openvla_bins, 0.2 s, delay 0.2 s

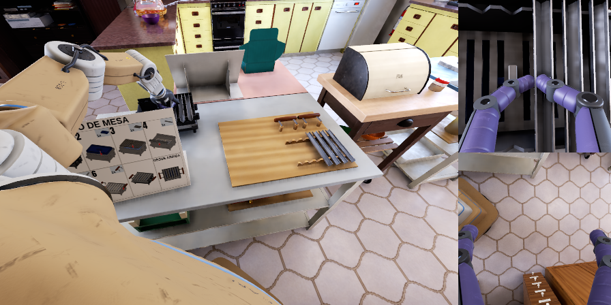R 441 193 67, 15 29 95, 97 -22 -8, 126, tips 0 -74 146, 0 74 147. L -278 -213 837, -1 16 99, 96 -29 5, 0, tips 0 9 145, 0 -7 146. Base. Head 34 49. Camera 611, 0 -66 -75

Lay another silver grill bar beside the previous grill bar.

128 128 128 128 128 128 255 128 128 128 128 128 128 127 127 128 128 128 128 5 128 131 128 128 126 128 128 128 128 128 128
